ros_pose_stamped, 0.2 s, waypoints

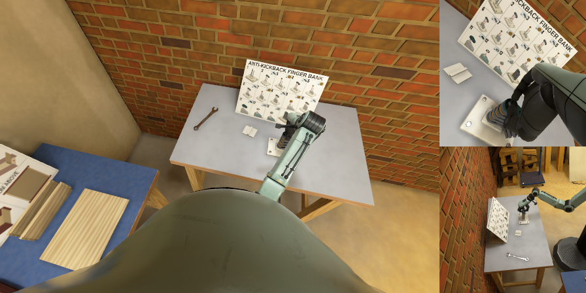R 645 -287 981, 0 1 -100, 98 -20 0, 2, tips 22 40 128, 24 70 131, 8 52 78, -13 50 70. Base. Camera 99 4 1709, 53 3 -85, 5 -100 0
pose: {position: {x: 0.6451, y: -0.2868, z: 0.9814}, orientation: {x: -0.773, y: -0.634, z: -0.002, w: 0.002}}
gripper: {position: 0.0022}
thumb: {thumb_x: 0.0220, thumb_y: 0.0401, thumb_z: 0.1279}
index: {index_x: 0.0241, index_y: 0.0705, index_z: 0.1305}
middle: {middle_x: 0.0083, middle_y: 0.0524, middle_z: 0.0775}
ring: {ring_x: -0.0135, ring_y: 0.0498, ring_z: 0.0695}
base: {forward: 0.0000, left: 0.0000, turn_left: 0.000}

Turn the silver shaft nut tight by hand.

pose: {position: {x: 0.6431, y: -0.2862, z: 0.9813}, orientation: {x: -0.860, y: -0.510, z: 0.002, w: 0.003}}
gripper: {position: 0.0000}
thumb: {thumb_x: 0.0233, thumb_y: 0.0484, thumb_z: 0.1241}
index: {index_x: 0.0257, index_y: 0.0606, index_z: 0.1253}
middle: {middle_x: 0.0083, middle_y: 0.0534, middle_z: 0.0761}
ring: {ring_x: -0.0134, ring_y: 0.0501, ring_z: 0.0686}
base: {forward: -0.0001, left: 0.0000, turn_left: 0.000}
